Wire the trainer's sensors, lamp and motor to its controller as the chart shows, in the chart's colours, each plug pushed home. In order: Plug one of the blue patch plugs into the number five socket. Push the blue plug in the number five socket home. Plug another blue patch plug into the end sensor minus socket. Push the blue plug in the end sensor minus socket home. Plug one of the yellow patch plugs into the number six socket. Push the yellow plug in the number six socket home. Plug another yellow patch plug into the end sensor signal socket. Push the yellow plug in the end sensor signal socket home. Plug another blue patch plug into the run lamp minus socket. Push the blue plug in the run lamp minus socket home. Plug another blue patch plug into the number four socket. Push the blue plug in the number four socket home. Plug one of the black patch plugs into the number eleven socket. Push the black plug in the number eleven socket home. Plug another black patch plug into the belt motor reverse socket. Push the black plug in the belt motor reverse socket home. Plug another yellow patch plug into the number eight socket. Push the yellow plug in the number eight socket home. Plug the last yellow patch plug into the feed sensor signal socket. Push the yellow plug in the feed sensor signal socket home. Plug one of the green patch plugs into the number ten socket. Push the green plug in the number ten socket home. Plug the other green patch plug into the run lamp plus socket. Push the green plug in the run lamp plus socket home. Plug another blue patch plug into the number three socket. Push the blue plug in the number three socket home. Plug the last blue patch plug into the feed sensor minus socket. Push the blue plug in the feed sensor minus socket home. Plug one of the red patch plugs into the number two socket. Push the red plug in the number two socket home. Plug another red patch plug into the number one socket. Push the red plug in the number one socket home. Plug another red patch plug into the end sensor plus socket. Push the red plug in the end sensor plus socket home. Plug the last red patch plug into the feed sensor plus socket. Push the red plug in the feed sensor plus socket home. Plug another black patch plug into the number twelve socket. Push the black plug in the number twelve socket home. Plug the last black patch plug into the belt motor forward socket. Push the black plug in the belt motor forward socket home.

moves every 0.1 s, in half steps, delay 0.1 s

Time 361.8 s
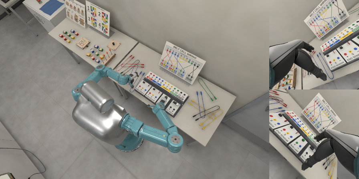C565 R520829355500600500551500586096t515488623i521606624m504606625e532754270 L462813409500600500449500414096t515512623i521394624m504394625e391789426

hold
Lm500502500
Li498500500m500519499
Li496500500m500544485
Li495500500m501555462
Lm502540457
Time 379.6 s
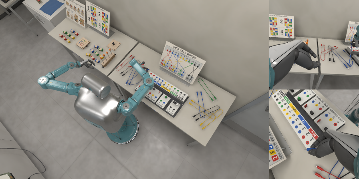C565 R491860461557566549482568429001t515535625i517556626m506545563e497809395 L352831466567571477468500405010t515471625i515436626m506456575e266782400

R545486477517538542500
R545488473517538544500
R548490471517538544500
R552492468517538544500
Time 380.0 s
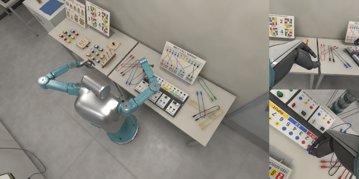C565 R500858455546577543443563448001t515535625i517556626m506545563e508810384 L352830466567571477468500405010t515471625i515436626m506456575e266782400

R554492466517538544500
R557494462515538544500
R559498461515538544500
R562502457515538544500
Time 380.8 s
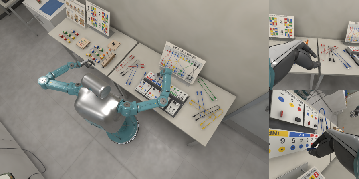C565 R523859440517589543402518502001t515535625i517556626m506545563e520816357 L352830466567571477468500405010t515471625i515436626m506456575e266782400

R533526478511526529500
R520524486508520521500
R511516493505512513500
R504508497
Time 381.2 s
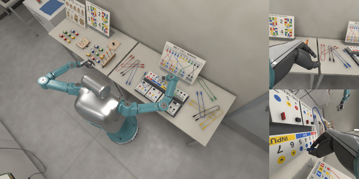C565 R529864436507588547402497520001t515535625i517556626m506545563e520820349 L352830466567571477468500405010t515471625i515436626m506456575e266782400

hold
hold
R496504498501514506500
R497506494502528514500
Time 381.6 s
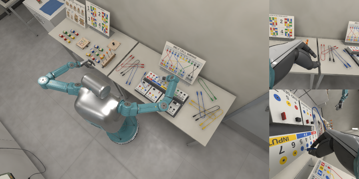C565 R529864435507588547402496521001t515535625i517556626m506545563e520820348 L352830466567571477468500405010t515471625i515436626m506456575e266782400

R499506494503522512500
R500506498
R498508502
R498510500
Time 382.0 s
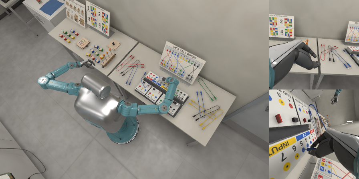C565 R528866435507588547406490533001t515535625i517556626m506545563e520822343 L352830466567571477468500405010t515471625i515436626m506456575e266782400

R500512500
R500510500
R500506500
hold
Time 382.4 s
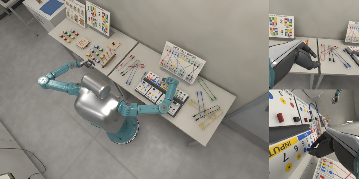C565 R528868435507588547406490533001t514535625i517556626m506545563e520822344 L352830466567571477468500405010t515471625i515436626m506456575e266782400

hold
R502506500
R502508500
R500510500
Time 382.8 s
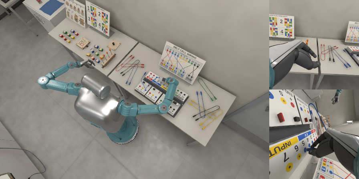C565 R529868435507588547406490533001t514535625i517556626m506545563e520822344 L352830466567571477468500405010t515471625i515436626m506456575e266781400

R500512500
R502512500
R502512500
hold
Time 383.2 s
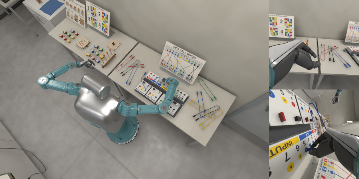C565 R529869435507588547406490533000t514535624i517556626m506545563e520823344 L352830466567571477468500405010t515471625i515436626m506456575e266782400

R500508498
hold
hold
hold
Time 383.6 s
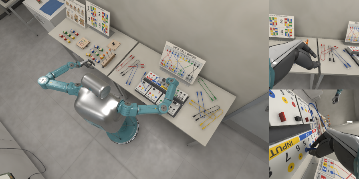C565 R529869434507588547406490533000t514535624i517556626m506545563e520823344 L352830466567571477468500405010t515471625i515436626m506456575e266782400

hold
Rt503516495m500500499
Rt503514495i502486494m500500501
Rt502506498i500494497m500500502
Rt501498500i499503499m500500506
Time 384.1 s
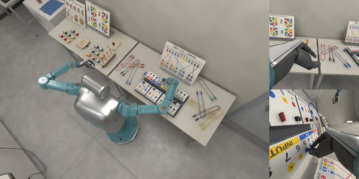C565 R529869434507588547406490533001t514535624i517557626m506545564e520823344 L352830466567571477468500405010t515471625i515436626m506456575e266782400

Rt501496500i498505499m500499509
Rt502496500i499505499
Rt501497500i499504500
Rt500499500i499502500m500500502
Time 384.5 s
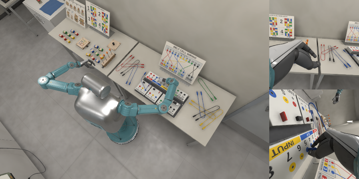C565 R529870434507588547406490533007t515531624i516562625m506544573e519823344 L352830466567571477468500405010t515471625i515436626m506456575e266782400

hold
R498492500511496495500
R498482498526490487500
R501478494538486482500m500500501
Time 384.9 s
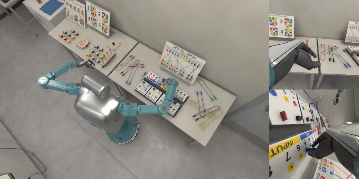C565 R529868435509583555405491529007t515531624i515563625m506544574e520823341 L352830466567571477468500405010t515471625i515436626m506456575e266782400

R501480492541484481500
R501488494541484479500i500499500
R500498496541486479500e494508465
R500504496530490485500
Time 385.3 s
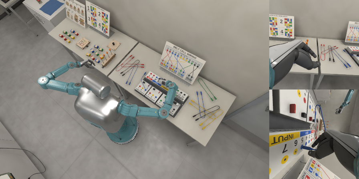C565 R529865434512562578401498516007t515531624i515562625m506544575e519825332 L352830466567571477468500405010t515471625i515436626m506456575e266782400

R500502498515494494500
hold
hold
hold
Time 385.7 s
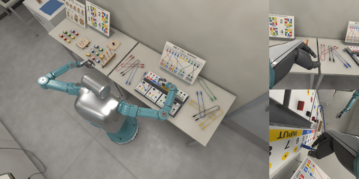C565 R529865434512556582401500514007t515531624i515562625m506544575e518825331 L352830466567571477468500405010t515471625i515436626m506456575e266781400

Rt500501500
Rt500505500i500496500
hold
Rt500505500i500496500
Rt500504500i500496500
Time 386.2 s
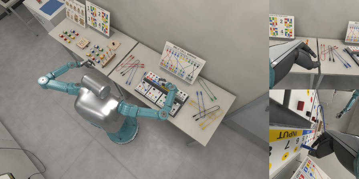C565 R529865434512556582401500514001t515535624i516559625m506544575e518825331 L352830466567571477468500405010t515471625i515436626m506456575e266781400

Rt500504500i500496500
Rt500504500i501496500
R500502498t500503499i500497499
R500506498t501511496i502489496m500500497
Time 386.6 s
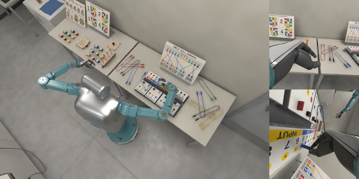C565 R529865434511556582401500514000t515538625i516556626m506544575e518825331 L352830466567571477468500405010t515471625i515436626m506456575e266781400

R500510500t502517494i503483494
R500512500t502518493i503482493m500500497
R500516498m500500497
Rm500500497
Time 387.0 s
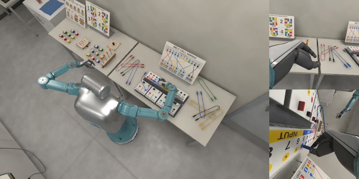C565 R529865434511556582401500514000t513540624i516555626m506544571e518826331 L351830466567571477468500405010t515471625i515436626m506456575e266781400

Rm500500497
Rm500500497
hold
Rm500500497
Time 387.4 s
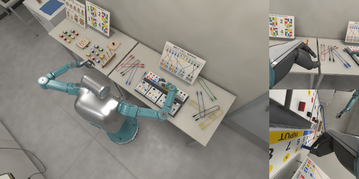C565 R528866434511556582401500514000t513540624i516555626m506544567e518826330 L351830466567571477468500405010t515471625i515436626m506456575e266781400

R504514500
R506516503m500500497
R508520503
R506522501
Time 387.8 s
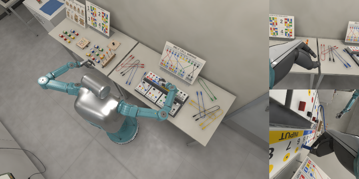C565 R529866434511555582401500514000t513540624i516555626m506544565e518826331 L351830466567571477468500405010t515471625i515436626m506456575e266781400

R506524499m500501498
hold
hold
hold
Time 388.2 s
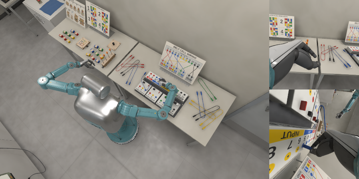C565 R529866434511555583401500514000t513540624i516556626m506545562e518827332 L351830466567571477468500405010t515471625i515436626m506456575e266781400

R502522500496502500500
hold
R502524498
R502520498
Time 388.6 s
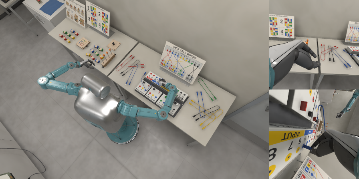C565 R529867434512555582401499514000t513540624i516556626m506545562e518827331 L351830466567571477468500405010t515471625i515436626m506456575e266781400

R504522500
hold
R502520500
R500520500
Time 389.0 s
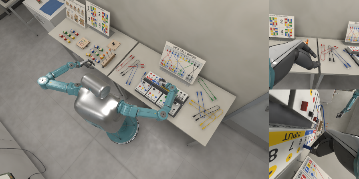C565 R529867434512555583401499514000t513540624i516556626m506545562e518827331 L351830466567571477468500405010t515471625i515436626m506456575e266781400

R502522498
hold
hold
hold
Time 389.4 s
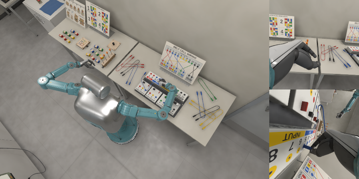C565 R529867434512555583401499514000t513540624i516556626m506545562e518827331 L351830466567571477468500405010t515471625i515436626m506456575e266781400

R502520500
hold
hold
R500512500498500500500t504514495i503484494m500499501
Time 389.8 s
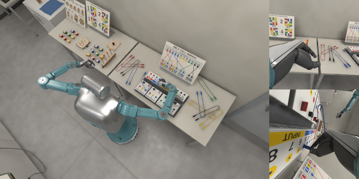C565 R529867434512555583401499514000t513540624i516556626m506545562e518827331 L351830466567571477468500405010t515471625i515436626m506456575e266781400

R498502498500500500500t503504498i501494497m500498504
R498498498t503493500i500505499m500500506
R500494496t502490501i499509500m500499507
R501482494t501490500i499510500m500500504
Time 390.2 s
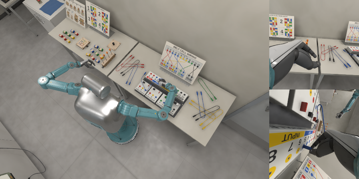C565 R529867434512555583401499514000t515536624i516557625m506544567e518827330 L352830466567571477468500405010t515471625i515436626m506456575e266782400

R499468490t500494500i499506500m500500502
R498460486t500498500m500500502
R498458484
R497472490m500500502
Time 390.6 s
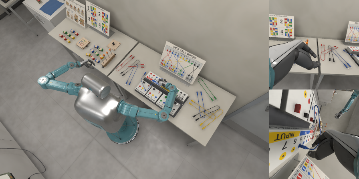C565 R529861432512555583401500515011t515529624i515565625m507544571e519823327 L352830466567571477468500405010t515471625i515436626m506456575e266781400

Rm500500502
hold
Rm500500502
hold
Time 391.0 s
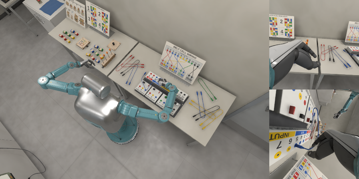C565 R528857430512555583401499515011t515529624i515566625m507544573e519821325 L352830466567571477468500405010t515471625i515436626m506456575e266781400

hold
hold
hold
hold
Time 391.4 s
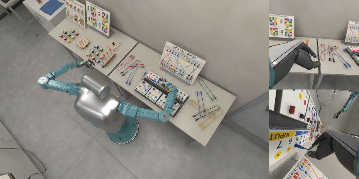C565 R528857430512555583401499514011t515529624i515566625m507544574e519821325 L352830466567571477468500405010t515471625i515436626m506456575e266781400

R498490502491502509500t500501500i500498500
R495478505482506520500t501506499i501496499m500500499e508486517
R490468513474510529500t500501500i500500501m499500500e509484525
R486464516470514535500t500505498i500496499m500500499
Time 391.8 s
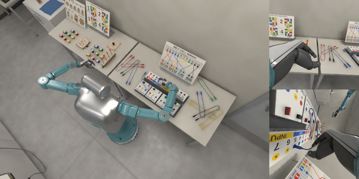C565 R527855431509563577402492518007t516531624i516563625m507544574e521819328 L352830466567571477468500405010t515471625i515436626m506456575e266781400

R484466518465518538500t501512496i502488496m500500497
R485470520461522538500t500498500i499500500m500500501
R483474522459526537500t499494502i499505502
R483480522459528537500m500500502
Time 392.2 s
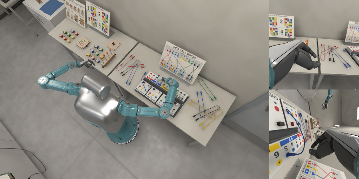C565 R524849434499582557410474536001t516536623i516559624m506543573e522817337 L352830466567571477468500405010t515471625i515436626m506456575e266781400

R483486520458528535500
R483490520456528533500
R482494520454528531500
R480498520454528529500
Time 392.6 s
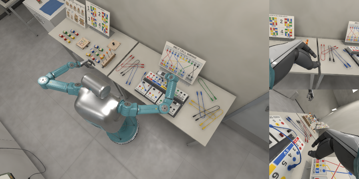C565 R520846437486594530428469562009t515530624i515564626m506544574e522816346 L352830466567571477468500405010t515471625i515436626m506456575e266781400

R480500518455530525500
R480500518453532523500e497482540
R480502516451532520500
R480504516452534516500
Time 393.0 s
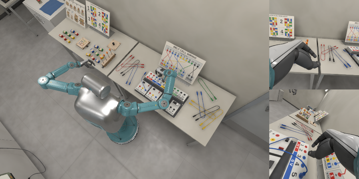C565 R515846440472596502449484584009t515530624i515564626m506544574e521813355 L352830466567571477468500405010t515471625i515436626m506456575e266781400

R478508516452536512500
R478508516452536510500
R478508516453538508500
R478510516453540504500
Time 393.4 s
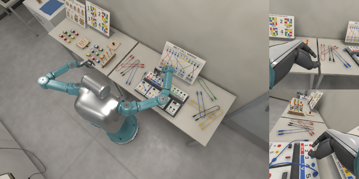C565 R510847442462590480469508595009t515530624i515564626m506544574e519811362 L352830466567571477468500405010t515471625i515436626m506456575e266781401

R478510516456540501500
R476510513456542497500
R476512513459544493500
R476514513461546491500
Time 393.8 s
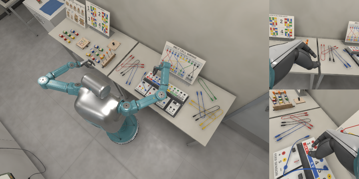C565 R505849444453580464497540592009t515530624i515564626m506544574e517809370 L352830466567571477468500405010t515471625i515436626m506456575e266781400

R476514513463546488500e488484531
R474514513463546486500e486482531
R474514513468548482500
R474514513470550478500
